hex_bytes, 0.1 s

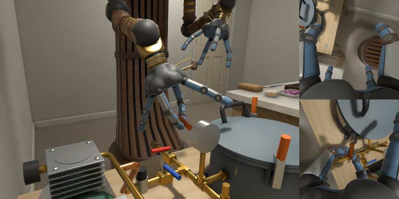R 95 222 577, 38 90 -21, -49 0 -87, 7, tips 0 -13 180, 146 0 158, 0 14 180, -146 0 158. L 265 48 985, -37 87 -33, -93 -34 13, 195, tips 0 110 179, 110 0 179, 0 -110 179, -110 0 179. Camera 1011, 0 26 97, 100 -1 0

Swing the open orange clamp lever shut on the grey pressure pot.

87C7F57DB800800800FFF80080E7F28008008008008008008008008007FF7FC7FF800800800000800800800800800800800800800800800800
